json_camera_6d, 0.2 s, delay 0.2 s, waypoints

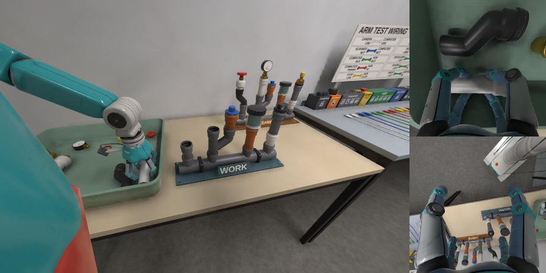R 353 -134 84, 0 84 55, -73 -37 57, 126, tips 0 -73 123, 72 0 123, 0 72 123, -72 0 123. L -204 116 467, -1 81 59, -87 -29 39, 40, tips 0 28 121, 28 0 122, 0 -25 122, -26 0 121. Base. Head 43 33. Camera 397, 0 -84 -55
{"right": {"position": [0.353, -0.134, 0.084], "rotation": [-0.681, 0.399, -0.614, -0.733, -0.372, 0.570], "gripper": 0.126, "thumb": [0.000, -0.073, 0.123], "index": [0.072, 0.000, 0.123], "middle": [0.000, 0.072, 0.123], "ring": [-0.072, 0.000, 0.123]}, "left": {"position": [-0.204, 0.116, 0.467], "rotation": [-0.486, 0.508, -0.711, -0.874, -0.294, 0.388], "gripper": 0.040, "thumb": [0.000, 0.028, 0.121], "index": [0.028, 0.000, 0.122], "middle": [0.000, -0.025, 0.122], "ring": [-0.026, 0.000, 0.121]}, "base": [0.000, 0.000, 0.000], "head": [0.749, 0.579]}

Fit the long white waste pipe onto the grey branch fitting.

{"right": {"position": [0.353, -0.134, 0.084], "rotation": [-0.681, 0.401, -0.613, -0.732, -0.373, 0.570], "gripper": 0.126, "thumb": [0.000, -0.073, 0.123], "index": [0.072, 0.000, 0.123], "middle": [0.000, 0.072, 0.123], "ring": [-0.072, 0.000, 0.123]}, "left": {"position": [-0.206, 0.094, 0.455], "rotation": [-0.487, 0.507, -0.712, -0.873, -0.294, 0.388], "gripper": 0.025, "thumb": [0.000, 0.008, 0.112], "index": [-0.004, 0.000, 0.105], "middle": [0.000, 0.006, 0.104], "ring": [0.001, 0.000, 0.107]}, "base": [0.000, 0.000, 0.001], "head": [0.738, 0.578]}
